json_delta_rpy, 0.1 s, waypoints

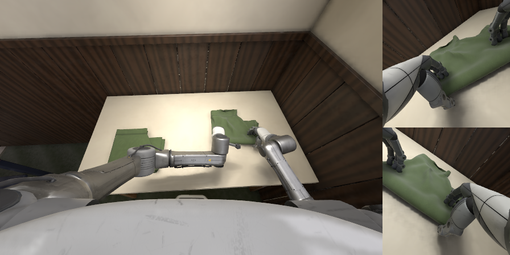R 514 -367 19, 9 9 -99, 99 5 9, 64, tips 12 11 134, 25 92 135, 7 92 135, -12 91 132. L 516 -169 19, 9 -9 -99, -99 5 -9, 65, tips 12 -10 134, 25 -90 135, 7 -92 135, -11 -91 131. Base. Camera 123 -2 762, 54 1 -84, 1 -100 0

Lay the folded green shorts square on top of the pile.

{"right": {"position": {"x": 3.5, "y": -0.2, "z": -1.7}, "rotation": {"roll": 0.0, "pitch": 0.5, "yaw": 0.0}, "grip": 0.37, "thumb": {"thumb_x": 2.1, "thumb_y": 13.0, "thumb_z": 0.0}, "index": {"index_x": 0.0, "index_y": -15.2, "index_z": 0.0}, "middle": {"middle_x": 0.0, "middle_y": -15.1, "middle_z": 0.1}, "ring": {"ring_x": 0.0, "ring_y": -14.4, "ring_z": 0.0}}, "left": {"position": {"x": 4.1, "y": -0.3, "z": -1.4}, "rotation": {"roll": 0.1, "pitch": -0.6, "yaw": 0.0}, "grip": 0.37, "thumb": {"thumb_x": 2.5, "thumb_y": -13.3, "thumb_z": 0.0}, "index": {"index_x": -1.0, "index_y": 15.3, "index_z": 0.0}, "middle": {"middle_x": 0.0, "middle_y": 15.4, "middle_z": 0.1}, "ring": {"ring_x": 0.0, "ring_y": 14.8, "ring_z": 0.0}}, "base": {"forward": 0.4, "left": 0.2, "turn_left": 0.0}}
